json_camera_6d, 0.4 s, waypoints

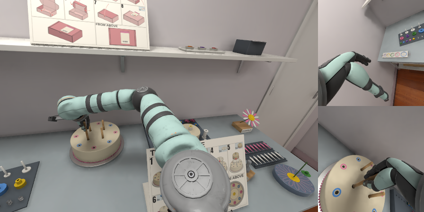R -367 109 669, -7 86 50, -11 -50 86, 1, tips 14 31 104, 20 45 105, 5 44 105. L -493 192 -206, -8 87 48, 91 27 -32, 81, tips 13 10 103, 18 -89 104, 3 -90 105. Base. Head -66 27. Camera 616, 8 -87 -48
{"right": {"position": [-0.367, 0.109, 0.669], "rotation": [-0.991, -0.008, -0.133, -0.112, -0.503, 0.857], "gripper": 0.001, "thumb": [0.014, 0.031, 0.104], "index": [0.020, 0.045, 0.105], "middle": [0.005, 0.044, 0.105]}, "left": {"position": [-0.493, 0.192, -0.206], "rotation": [0.409, -0.410, 0.815, 0.909, 0.266, -0.323], "gripper": 0.081, "thumb": [0.013, 0.010, 0.103], "index": [0.018, -0.089, 0.104], "middle": [0.003, -0.090, 0.105]}, "base": [0.000, 0.000, 0.000], "head": [-1.149, 0.468]}

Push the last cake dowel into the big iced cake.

{"right": {"position": [-0.366, 0.115, 0.672], "rotation": [-0.991, -0.008, -0.133, -0.111, -0.503, 0.857], "gripper": 0.000, "thumb": [0.012, 0.037, 0.102], "index": [0.020, 0.041, 0.104], "middle": [0.005, 0.040, 0.103]}, "left": {"position": [-0.492, 0.192, -0.207], "rotation": [0.409, -0.409, 0.816, 0.908, 0.266, -0.322], "gripper": 0.081, "thumb": [0.013, 0.010, 0.103], "index": [0.018, -0.089, 0.104], "middle": [0.003, -0.090, 0.105]}, "base": [0.000, 0.000, 0.000], "head": [-1.148, 0.468]}
